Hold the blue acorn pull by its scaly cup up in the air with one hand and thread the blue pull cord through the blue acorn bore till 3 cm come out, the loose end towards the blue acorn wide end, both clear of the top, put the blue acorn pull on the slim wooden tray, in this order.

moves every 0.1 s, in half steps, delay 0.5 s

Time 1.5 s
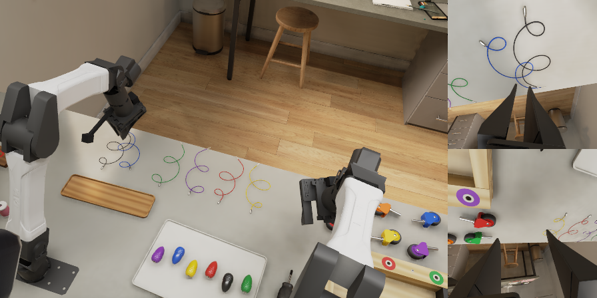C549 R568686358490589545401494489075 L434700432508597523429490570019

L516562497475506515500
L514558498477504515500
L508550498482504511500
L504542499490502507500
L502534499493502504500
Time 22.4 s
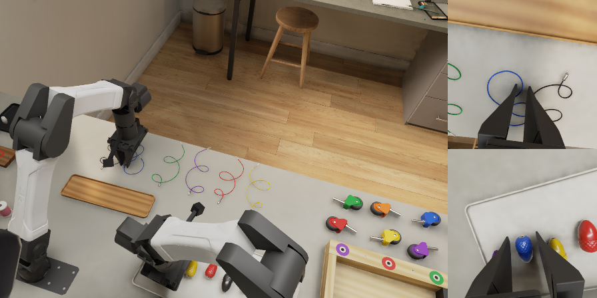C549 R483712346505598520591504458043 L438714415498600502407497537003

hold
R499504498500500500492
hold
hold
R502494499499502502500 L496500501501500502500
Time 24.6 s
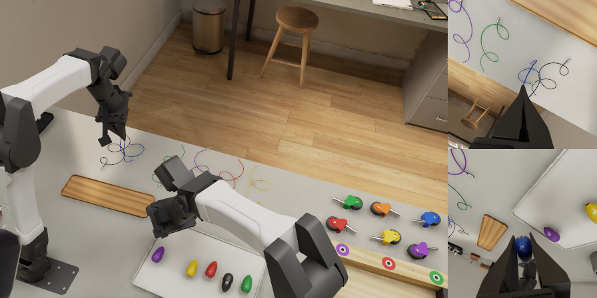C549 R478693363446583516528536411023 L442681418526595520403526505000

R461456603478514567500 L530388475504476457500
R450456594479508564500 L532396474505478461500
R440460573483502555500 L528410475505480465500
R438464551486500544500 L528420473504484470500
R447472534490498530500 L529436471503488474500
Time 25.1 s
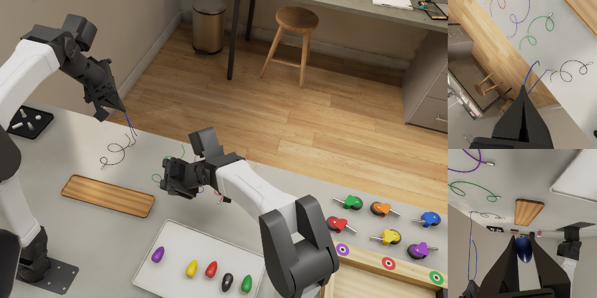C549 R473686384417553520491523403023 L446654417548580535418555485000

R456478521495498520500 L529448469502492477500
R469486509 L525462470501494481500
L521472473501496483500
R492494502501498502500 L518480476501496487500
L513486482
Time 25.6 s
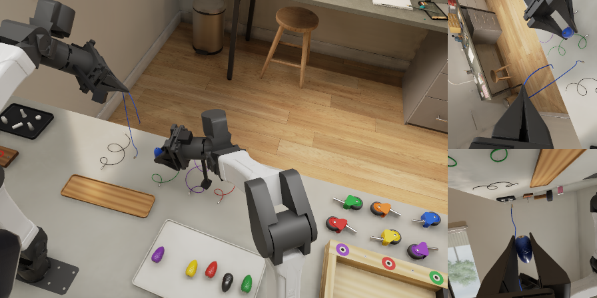C549 R462678400404518520480503402023 L452634412561565546438575476000

L509490489
L505496494501500498500
hold
R496496501 L501496498
hold
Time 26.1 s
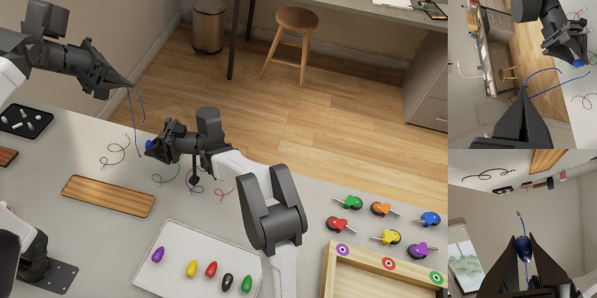C549 R458677402403513519480500402024 L457628407566557549449582473000

hold
hold
hold
hold
hold
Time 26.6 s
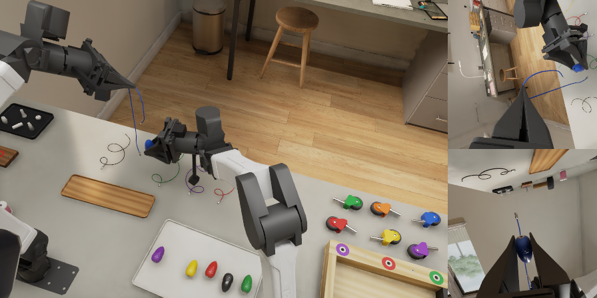C549 R458676402403513519481500402024 L458627406566556549450582473000

hold
hold
hold
hold
hold
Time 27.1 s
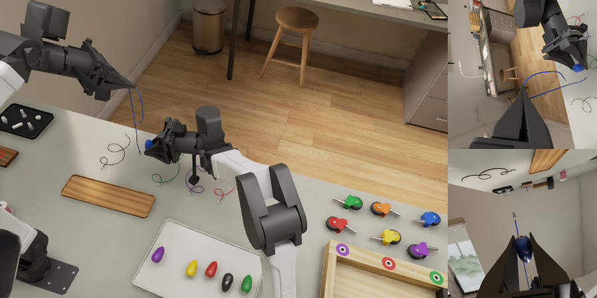C549 R458676402403513519481500402024 L458627406566556549450582473000

hold
hold
hold
hold
hold
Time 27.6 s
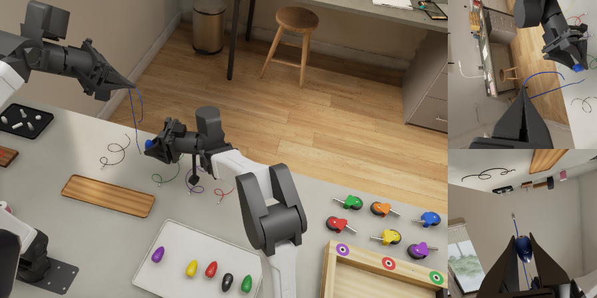C549 R458676402403513519481500402024 L458627406566556549450582473000

hold
hold
hold
hold
hold
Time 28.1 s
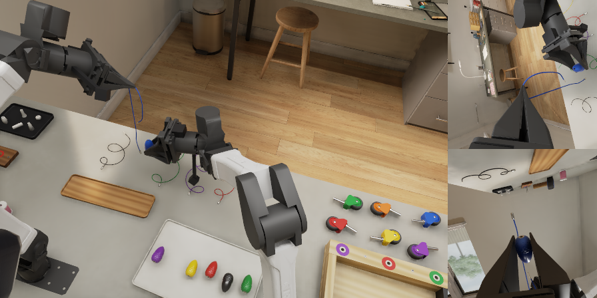C549 R458676402403513519481500402024 L458627406566556549450582473000

hold
hold
hold
hold
hold
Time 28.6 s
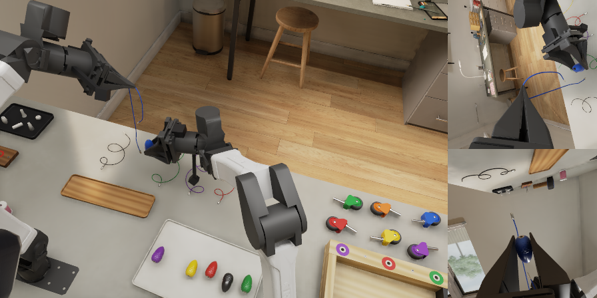C549 R458676402403513519481500402024 L458627406566556549450582473000

hold
hold
hold
hold
hold
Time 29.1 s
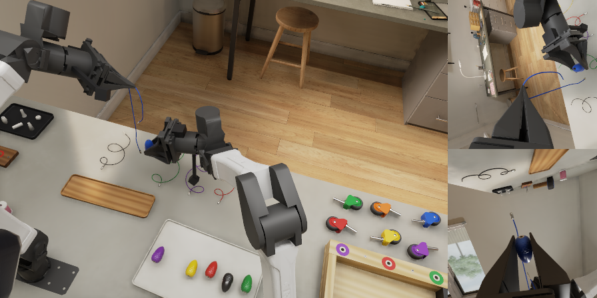C549 R458676402403513519481500402024 L458627406566556549450582473000

hold
hold
hold
hold
hold
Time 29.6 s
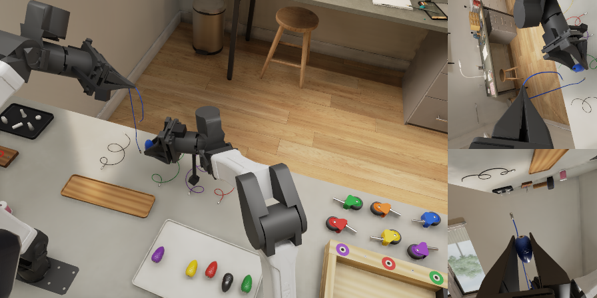C549 R458676402403513519481500402024 L458627406566556549450582473000

R493494506504504505500
R489492512505510511500
R484488517510520520500
R481488520514526527500
R477486521516532533500
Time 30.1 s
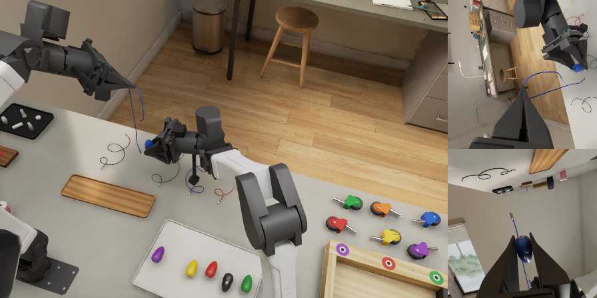C549 R458676402403513519481500402024 L458627406566556549450582473000

R477484521516534535500
R478480523516536535500
R479478523518536534500
R481476520518532532500
R485472515517528529500
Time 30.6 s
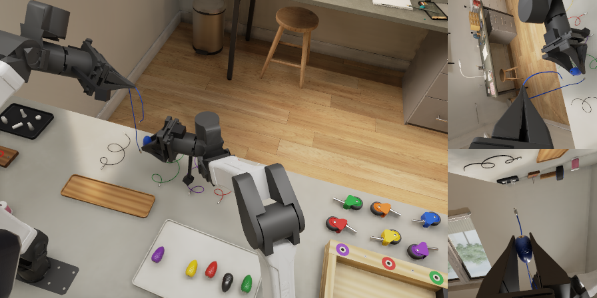C549 R455675405405501531469503405023 L458627406566556549450582473000

R489468512513522523500
R492464509512518519500
R493466506508514514500
R495470504508510512500
R497480503
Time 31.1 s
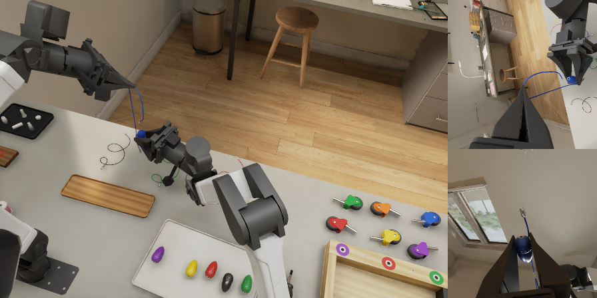C549 R451671410419474553445503417024 L458627406566556549450582473000

hold
hold
hold
hold
R498488501
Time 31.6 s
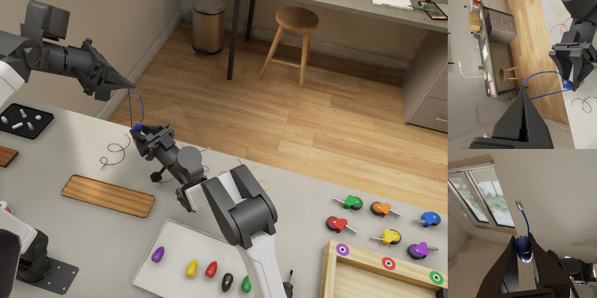C549 R449666412429463560435501424024 L458627406566556549450582473000

hold
hold
hold
hold
hold
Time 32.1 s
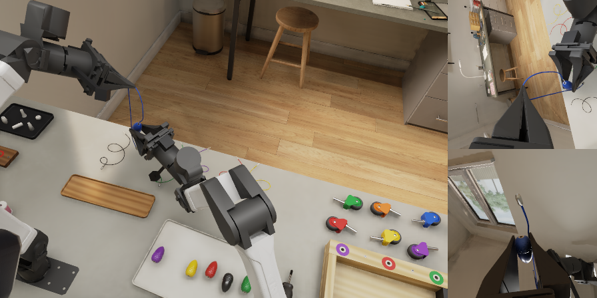C549 R449665412429462560435501424024 L458627406566556549450582473000

hold
R499488496
R500486494
R501484489502500501500
R504482484
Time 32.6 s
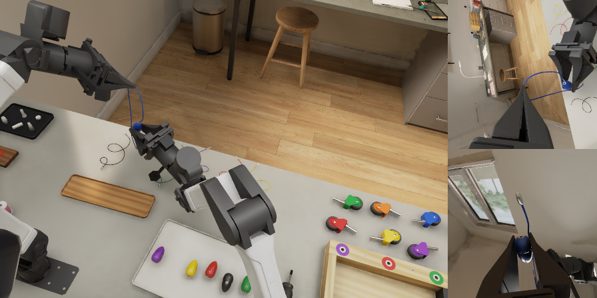C549 R449665412429462560435501424024 L458627406566556549450582473000

R504478484
R502478487502500501500
hold
hold
hold
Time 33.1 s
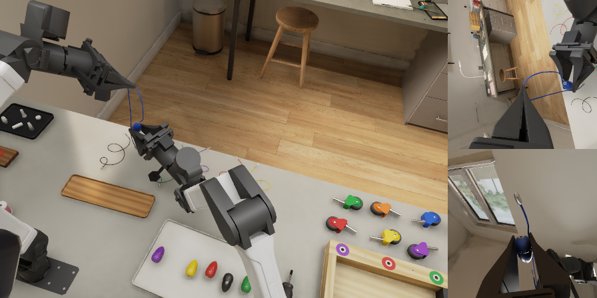C549 R449665411429462560435501424024 L458627406566556549450582473000

hold
hold
R501488496
hold
hold
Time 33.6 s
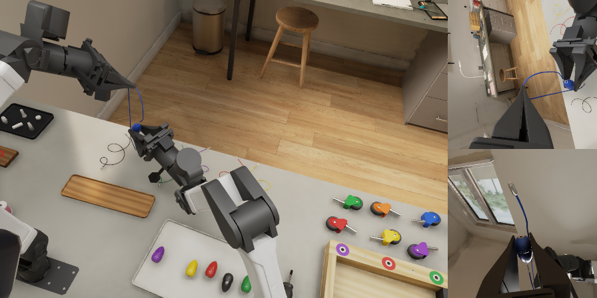C549 R449664409429462560435501424024 L458627406567556549450582473000

hold
hold
hold
hold
hold
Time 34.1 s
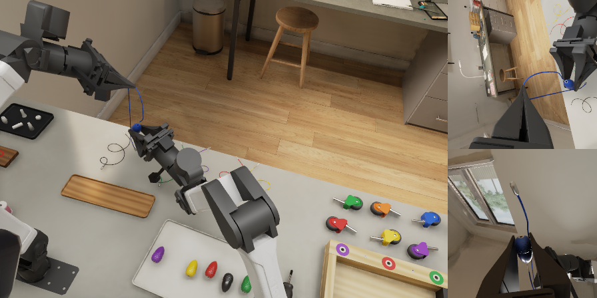C549 R450664409429462560435501424024 L458627406567556549450582473000

hold
hold
hold
hold
hold
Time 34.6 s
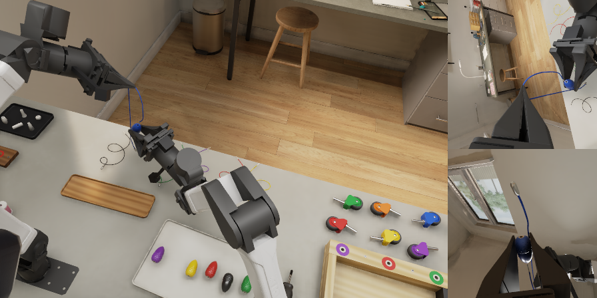C549 R450664409429462560435501424024 L458627406567556549450582473000

hold
hold
hold
hold
hold
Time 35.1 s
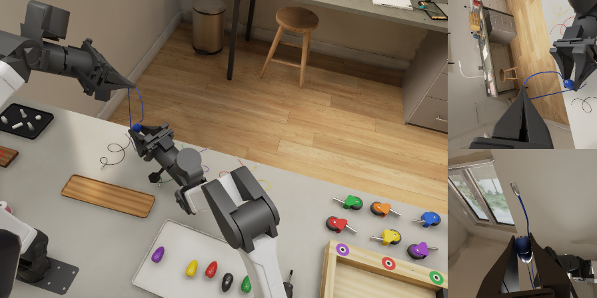C549 R450664409429462560435501424024 L458627406567556549450582473000

hold
R501488498502502501500
R501486498503502503500
R501484498504504505500
R503480497
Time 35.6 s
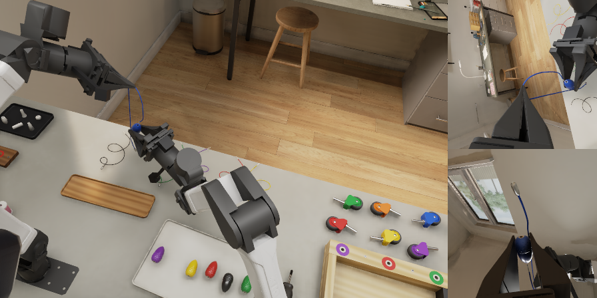C549 R450664409429462560435501424024 L458627406567556549450582473000

R503478497504504505500
R501480496506504505500
R501480496506502505500
R503478495506502507500
R502478493
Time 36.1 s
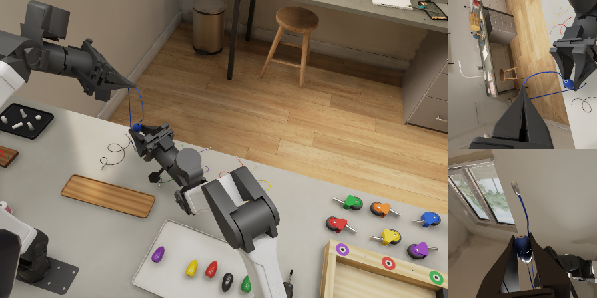C549 R450663409430462561434501425024 L458627406567556549450582473000

R502478493506500505500
R503478495507500504500
R502476493
R505474490
R510476491
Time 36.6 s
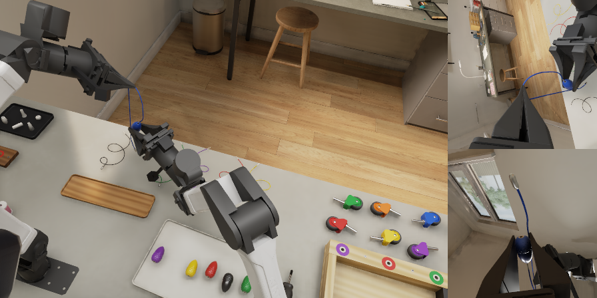C549 R450661409432459561433500426024 L458627406567556549450582473000

R510476491503498503500
R510476493
hold
R507484496
hold
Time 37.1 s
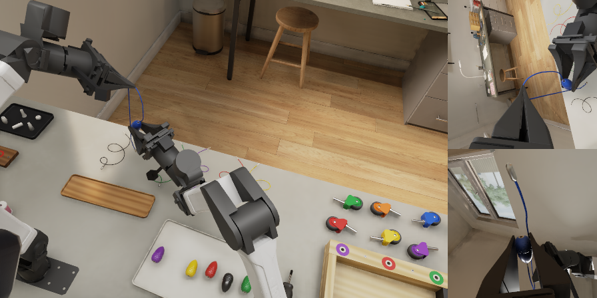C549 R451659409433458561432501426024 L458627406567556549450582473000

hold
hold
hold
hold
hold
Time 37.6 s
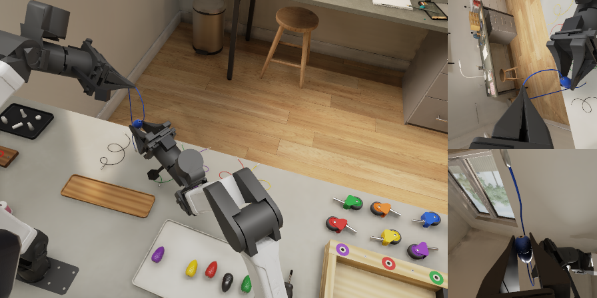C549 R452658408433457561433501426024 L458627406567556549450582473000

hold
hold
hold
hold
hold
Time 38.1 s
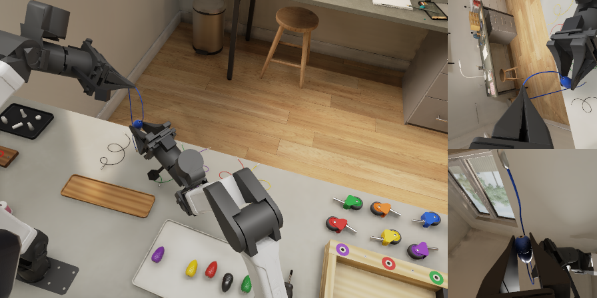C549 R452658408433458561433501426024 L458627406567556549450582473000

hold
R502488493498500501500 L501496498509506504500
R500488492496498499500 L501496498519510509500
R500490492493498498500 L502496499529514513500
R495492491491498498500 L502496499531516514500
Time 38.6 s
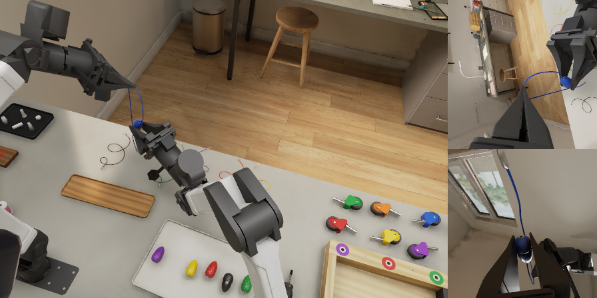C549 R452658408433458561433500426024 L458627406567556549450582473000

R495494489489498499500 L500498500534518515500
R493494490489496499500 L500500500534518517500
R493490490491496498500 L500500500534518517500
R493490491491496496500 L501498498534520517500
R493488491489496497500 L499498498536520517500
